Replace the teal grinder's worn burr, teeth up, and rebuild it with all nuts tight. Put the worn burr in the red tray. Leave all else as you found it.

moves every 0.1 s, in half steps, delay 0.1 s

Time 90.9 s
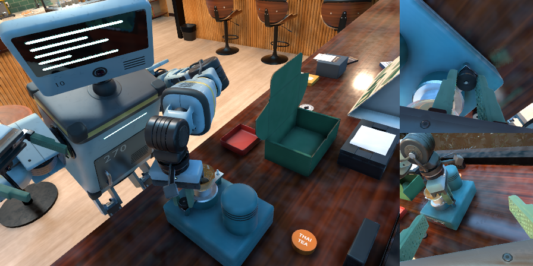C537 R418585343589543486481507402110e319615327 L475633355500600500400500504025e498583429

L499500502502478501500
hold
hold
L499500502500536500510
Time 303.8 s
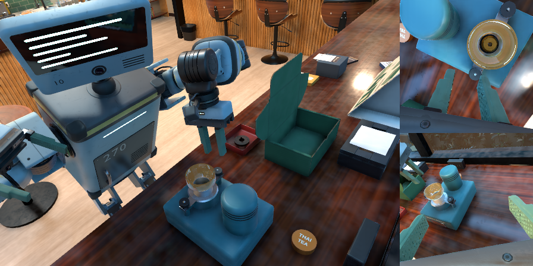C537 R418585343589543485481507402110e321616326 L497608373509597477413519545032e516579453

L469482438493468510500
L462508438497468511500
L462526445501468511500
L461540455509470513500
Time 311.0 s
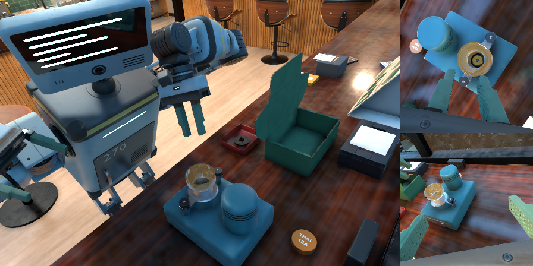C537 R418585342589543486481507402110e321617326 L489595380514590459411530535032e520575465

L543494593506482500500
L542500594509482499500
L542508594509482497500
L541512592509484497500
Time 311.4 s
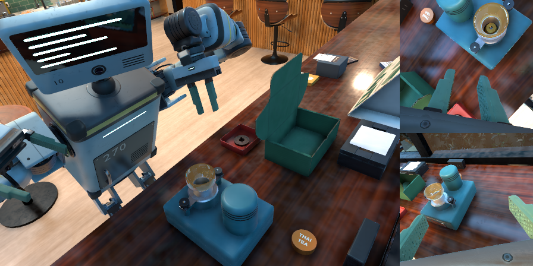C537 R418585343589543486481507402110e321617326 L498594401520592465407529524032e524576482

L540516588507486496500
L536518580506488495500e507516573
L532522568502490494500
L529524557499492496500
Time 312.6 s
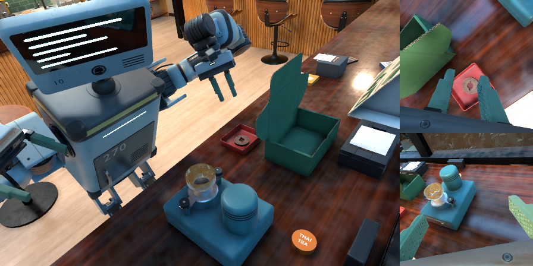C537 R418585342589543485481507402110e321616326 L511604429530591470407534510032e527586508

hold
hold
hold
hold
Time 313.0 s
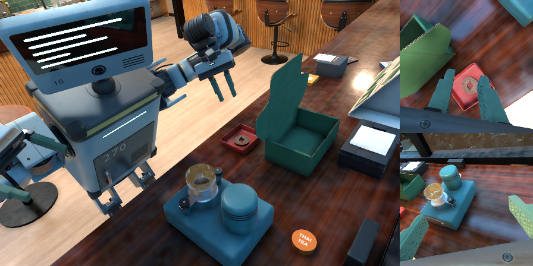C537 R418585342589543485481507402110e321616326 L511604429530591470407534510032e527586508

hold
hold
hold
hold
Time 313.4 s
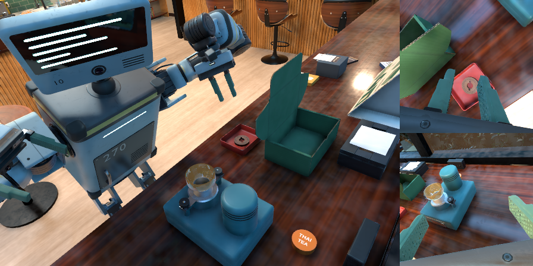C537 R418585342589543485481507402110e321616326 L511604429530591470407534510032e527586508

done
